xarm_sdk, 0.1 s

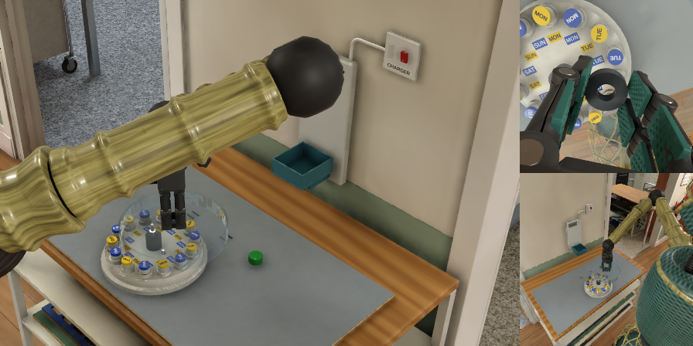R 565 -140 187, 0 -1 -100, -72 -69 1, 37. Base. Camera -396 -1066 1243, 66 48 -58, 60 -80 2
arm.set_servo_cartesian([565.4, -140.2, 186.9, 179.6, -0.1, -46.4])
arm.set_gripper_position(278)
base.move(0.0, 0.0, 0.0)

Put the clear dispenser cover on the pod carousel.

arm.set_servo_cartesian([572.7, -93.2, 183.6, 180.1, 0.2, -41.4])
arm.set_gripper_position(237)
base.move(0.3, 0.0, 0.0)
